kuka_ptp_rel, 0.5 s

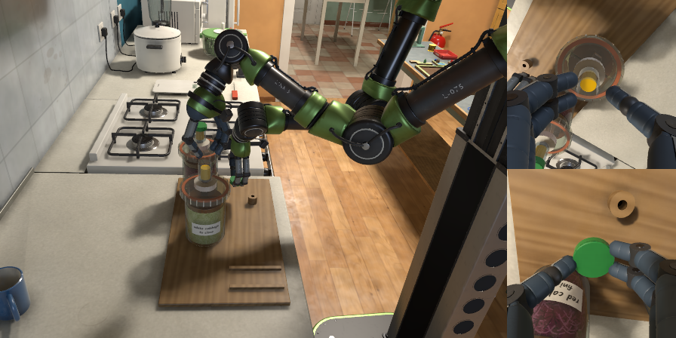R joints -10 9 89 -40 -92 -94, 541 -211 86, 5 1 -100, -22 98 0, 31, tips 0 -23 144, 12 25 146, -12 24 146. L joints -29 35 83 -33 -95 -132, 634 -26 287, -3 0 -100, 88 48 -3, 28, tips 0 23 145, 12 -22 147, -12 -22 147. Torso joints 798. Base. Camera 669 843 774, -14 -84 -53, -99 13 6

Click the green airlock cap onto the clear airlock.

R: PTP_REL {A1 -5.55, A2 8.59, A3 6.02, A4 -1.75, A5 -13.22, A6 -9.42}
R: GRIP(15.7)
L: PTP_REL {A1 9.55, A2 -13.04, A3 19.87, A4 3.98, A5 -1.92, A6 -10.45}
L: GRIP(27.3)
